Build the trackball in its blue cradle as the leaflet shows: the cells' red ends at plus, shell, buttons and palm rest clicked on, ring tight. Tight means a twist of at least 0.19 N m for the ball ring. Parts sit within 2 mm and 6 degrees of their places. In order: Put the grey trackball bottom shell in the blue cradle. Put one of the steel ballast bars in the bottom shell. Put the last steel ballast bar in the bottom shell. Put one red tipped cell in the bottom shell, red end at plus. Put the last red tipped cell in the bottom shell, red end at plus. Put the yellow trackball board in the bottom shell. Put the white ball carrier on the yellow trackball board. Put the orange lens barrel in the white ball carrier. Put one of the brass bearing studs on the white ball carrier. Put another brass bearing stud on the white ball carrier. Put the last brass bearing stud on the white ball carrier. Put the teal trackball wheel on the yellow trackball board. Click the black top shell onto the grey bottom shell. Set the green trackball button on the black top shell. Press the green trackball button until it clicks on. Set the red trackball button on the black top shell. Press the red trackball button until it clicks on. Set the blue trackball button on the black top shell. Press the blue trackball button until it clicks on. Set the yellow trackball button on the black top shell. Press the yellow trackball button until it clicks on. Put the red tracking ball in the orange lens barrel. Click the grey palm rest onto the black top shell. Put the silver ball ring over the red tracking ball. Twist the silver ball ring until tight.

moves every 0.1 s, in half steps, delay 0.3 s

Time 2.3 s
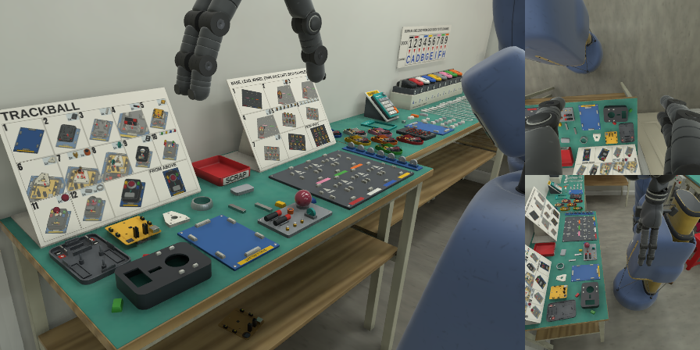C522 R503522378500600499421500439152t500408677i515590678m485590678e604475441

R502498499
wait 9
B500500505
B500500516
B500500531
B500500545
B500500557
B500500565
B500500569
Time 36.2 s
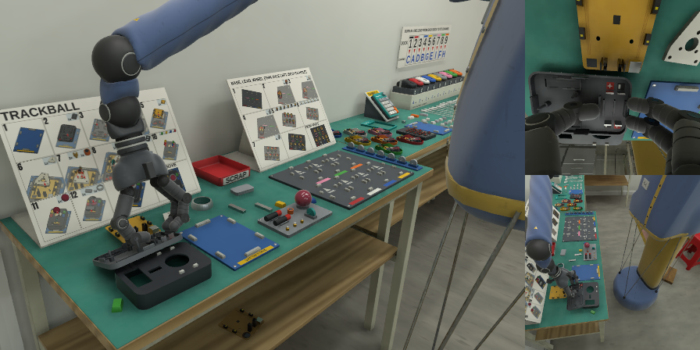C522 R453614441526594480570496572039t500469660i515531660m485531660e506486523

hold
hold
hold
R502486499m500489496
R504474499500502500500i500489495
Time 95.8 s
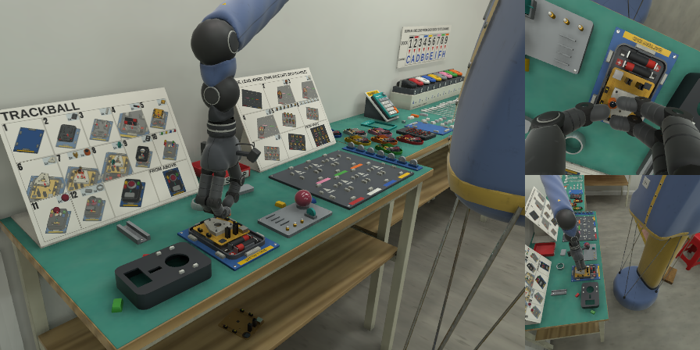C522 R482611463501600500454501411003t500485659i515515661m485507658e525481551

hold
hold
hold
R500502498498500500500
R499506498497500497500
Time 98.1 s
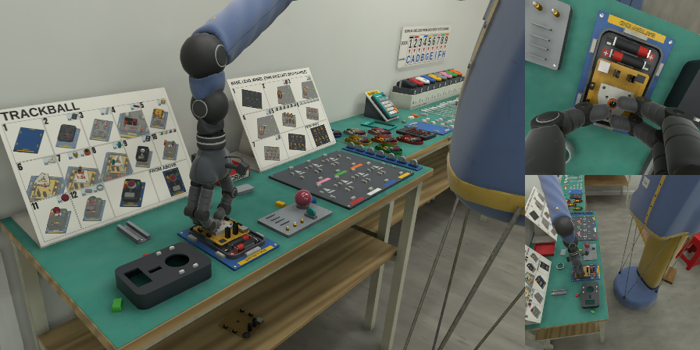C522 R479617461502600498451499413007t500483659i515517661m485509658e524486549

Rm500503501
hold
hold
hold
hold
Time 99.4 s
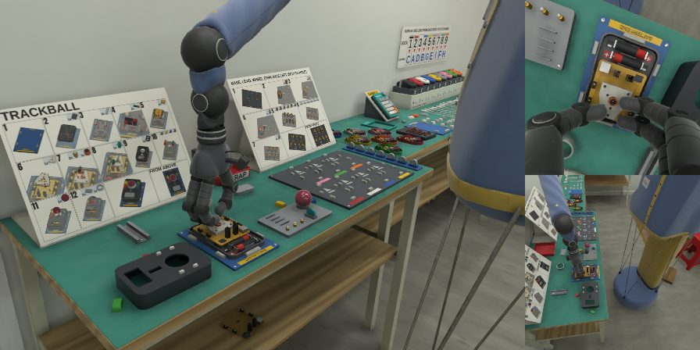C522 R479614461502600498453499412015t500481658i515518660m485518660e524484550

R588498502502416500500
R590506503500414500500e516486517
R588510502500414500500
R580514502502422500500
R568520501500436500500
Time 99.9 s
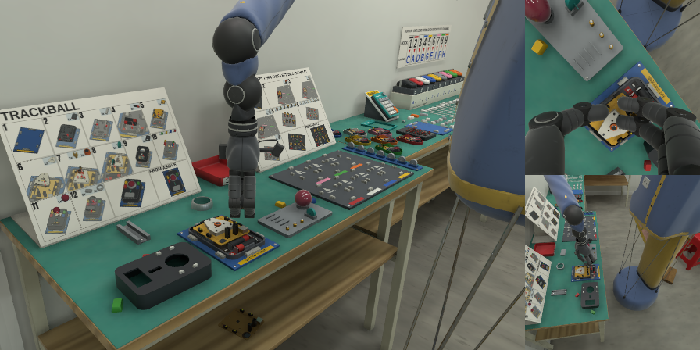C522 R497610462501600500510499401012t500482659i515517660m485517660e528477554

R549522500500454498500
R531522500500472498500e500514500
R515522498500484500500
R505524497
R502520499
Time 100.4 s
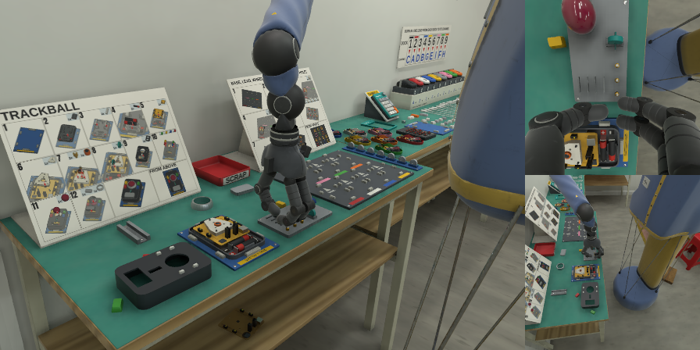C522 R517616463500600500571500430012t500482659i515517661m485517660e530479556

hold
R500500498
hold
hold
R501498496
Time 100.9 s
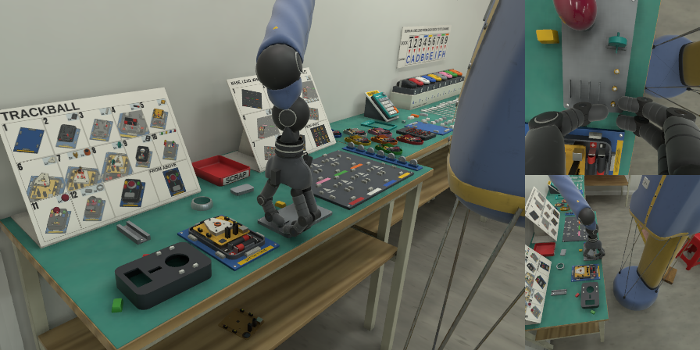C522 R519621463500600500574500433012t500482659i515517661m485517660e530482556

R501500496
R501502496
R500502498
R500502498
hold
hold
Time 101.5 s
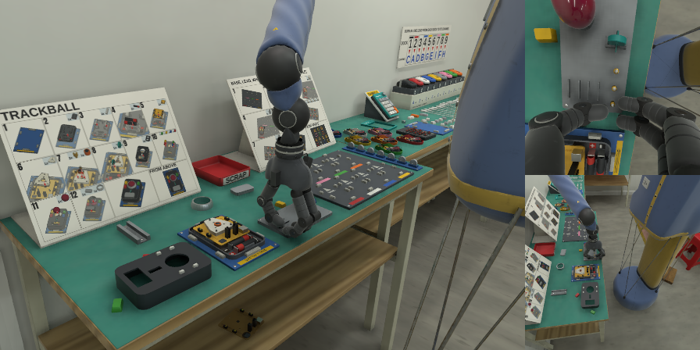C522 R519622463500600500574500433012t500482659i515517661m485517660e530483556

Rt500504500i500495500m500496500
Rt500505500i500494500m500495500
Rt500505500i500494500m500495500
Rt500504500i500494500m500495500
Rt500504500i500495500m500495500
Rt500499500i500499499m500499500
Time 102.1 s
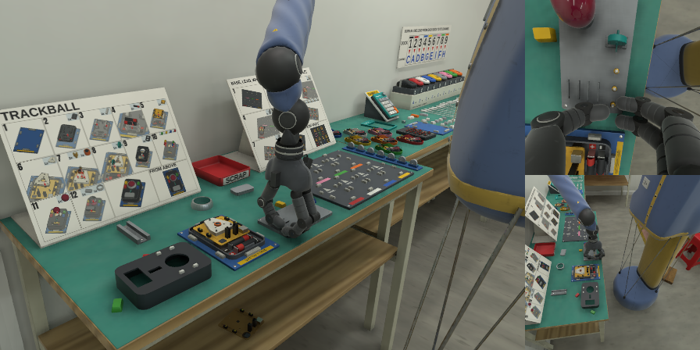C522 R519622463500600500574500433004t500486659i515512661m485513660e530483556

Rt500501498i500498497m500500499
hold
Rt500503498i500496499m500498499
Ri500496499
hold
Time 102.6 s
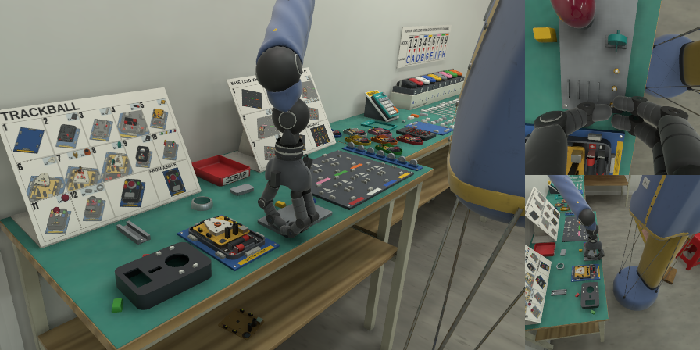C522 R519622463500600500574500433000t500487659i515510660m485509660e530483556

hold
R500496498
R500492498
R500488498
R500486498
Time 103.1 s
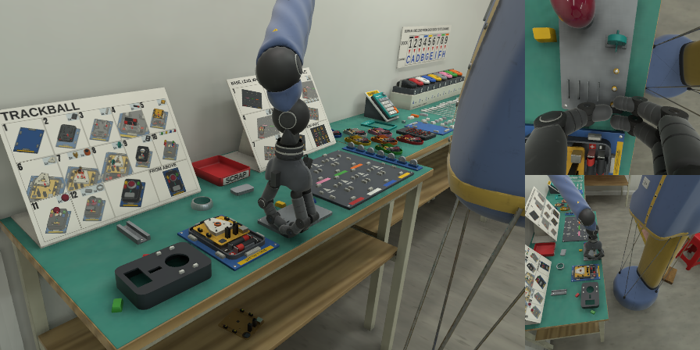C522 R519622463500600500574500433000t500488659i515510661m485508659e530483556

hold
hold
hold
R501490496
R499482496502502500500
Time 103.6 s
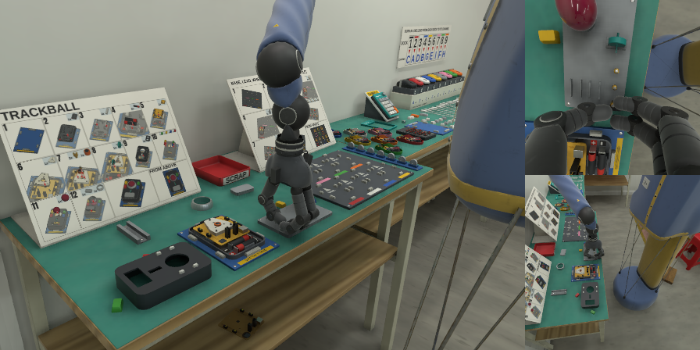C522 R518620463500600500574500433000t500488659i515510661m485508659e530481556

R491476496500508500500
R479472495500518498500
R456470493499538498500e499478498
R435470487496554499500
R415472486496570499500
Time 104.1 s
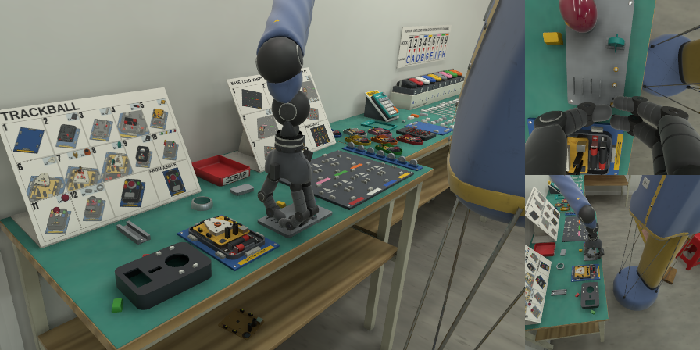C522 R517616463500600500571500429000t500488659i515510661m485508659e530478556

R405478486497580497500
R403484485497580497500e487512484
R409492485497576497500e486514484
R423498486499564498500
R438504490498550500500
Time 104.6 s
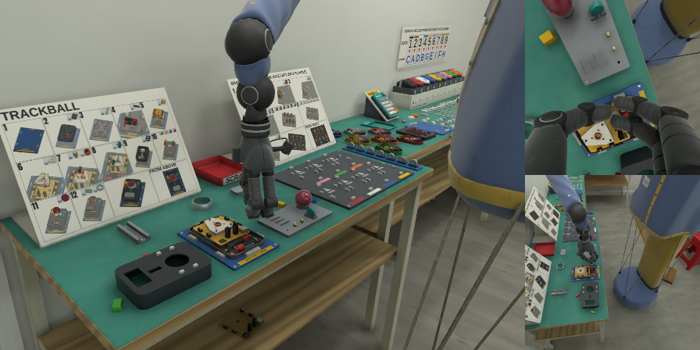C522 R496609460502600496517496402000t500488659i515510661m485508659e528477553

R463516492498534500500
R479516495500520502500
R491516496
R499514496
R500506498500500500500
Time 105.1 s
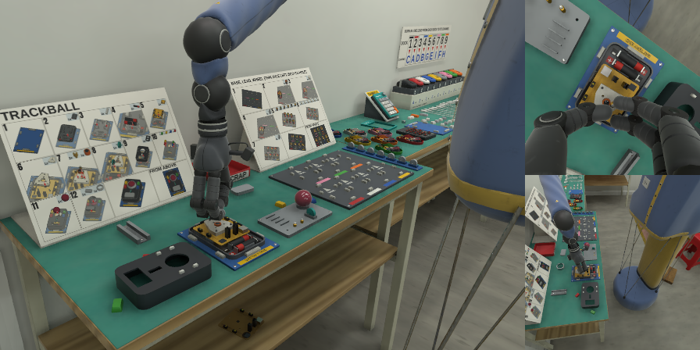C522 R479611458502600493470494405000t500488659i515510661m485508659e525482550

R500500498
hold
Rt500502500i500495497
R500498498502500500500
R501502496506500501500
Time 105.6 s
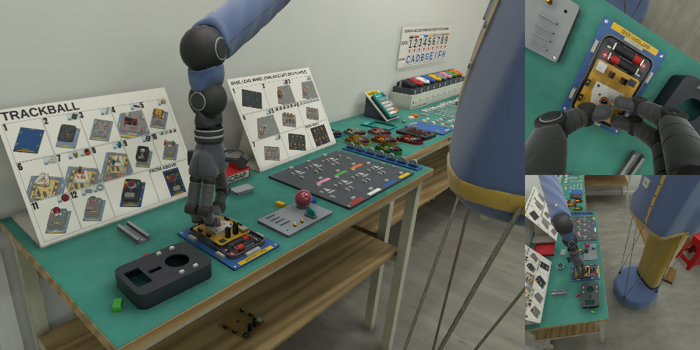C522 R478614457501600493467494406000t500488659i515510661m485508659e524484550

R501504496510500502500
R501504496508500502500
R503504497
R502504499
R500502498
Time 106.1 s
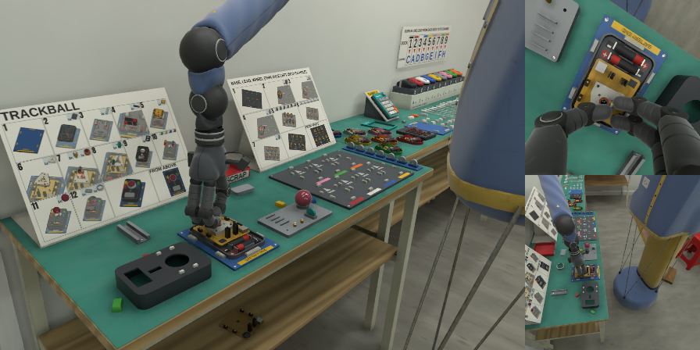C522 R478615457500600497467497406000t500487660i515510661m485508659e522484547

R500504498
R500504498
R500502498
hold
hold
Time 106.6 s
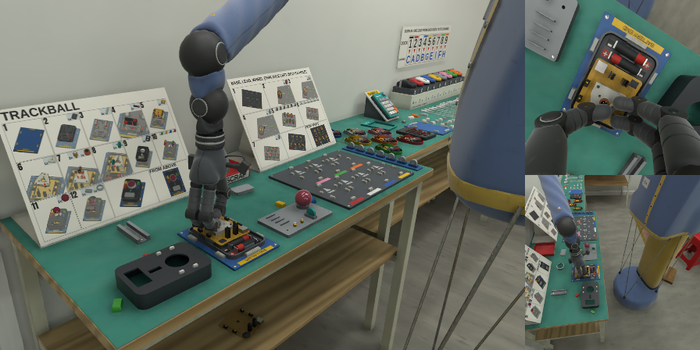C522 R478616457500600498467498406000t500487660i515510660m485508659e522485546

hold
hold
R501500496t500503498i500497499
R501500494
hold
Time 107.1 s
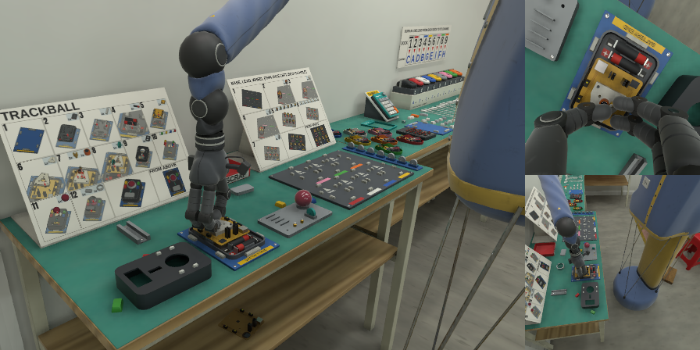C522 R478617457500600498467498406000t500487660i515510660m485508659e522485546

hold
hold
Rt500501499i500498499
Rt500499500i500499500
Rt500498500i500502500m500502500
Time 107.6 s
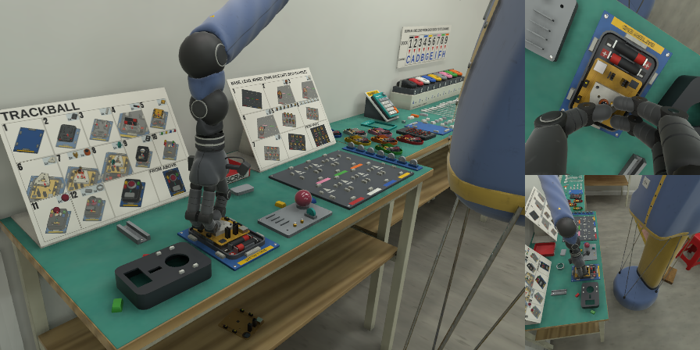C522 R478617457500600498467498406000t500488659i515510661m485508659e521485546

Rt500497500i500503500m500503500
Rt500496500i500505500m500505500
Rt500496500i500505500
Rt500496500i500504500
Rt500497501
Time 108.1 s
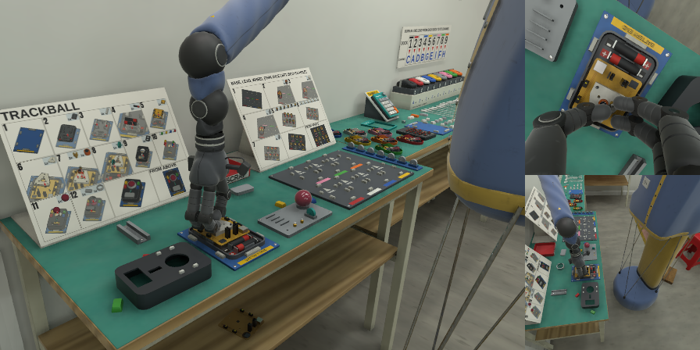C522 R478617457500600498467498406002t500485659i515511661m485510659e521485546

hold
R500496498
R500488498
R500472498e500480502
R516462502t500500499i500501500m500503501
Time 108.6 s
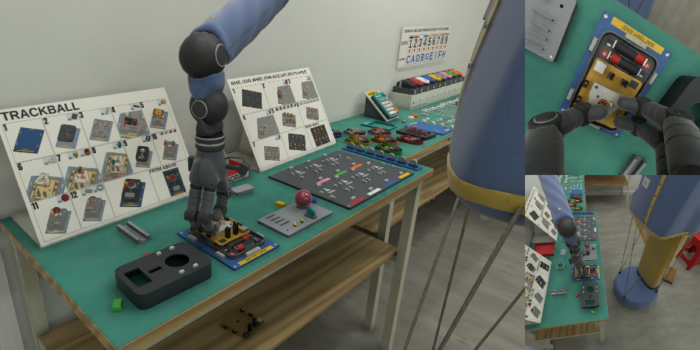C522 R478617457500600498467498406010t500481659i515516661m485513659e521485546

R539462508500496500500t500501499
R570476516500494498500
R599488525502492499500m500502500e539492543
R614502531502492500500e544498546
R616510532502492499500
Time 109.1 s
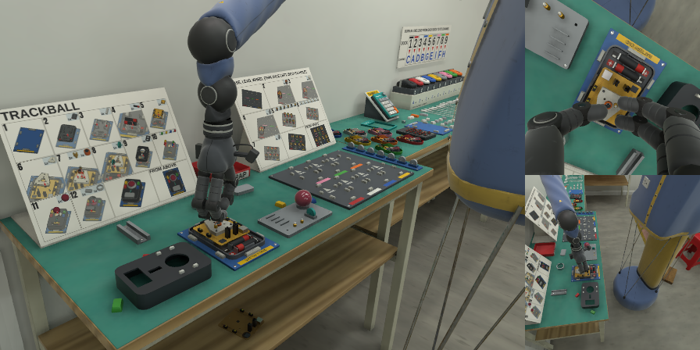C522 R484609459500600498469498405012t500481659i515517661m485515660e524480549

R608518528500492498500i500500499
R599528523500492498500
R576528517502494499500
R547526510502496499500e513520516
R522526504
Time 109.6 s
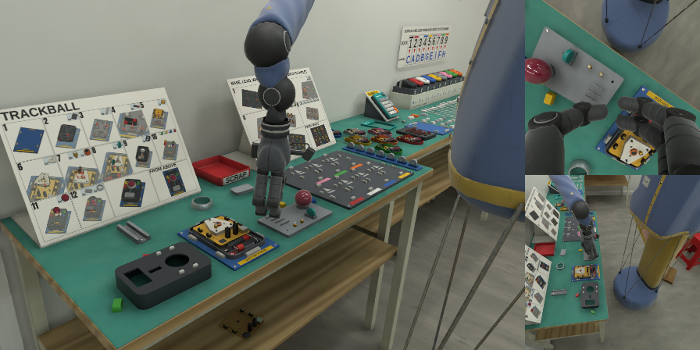C522 R514612467500600499476499403012t500482659i515517660m485516660e535481561

R508526500
R502520499
hold
hold
R499496498
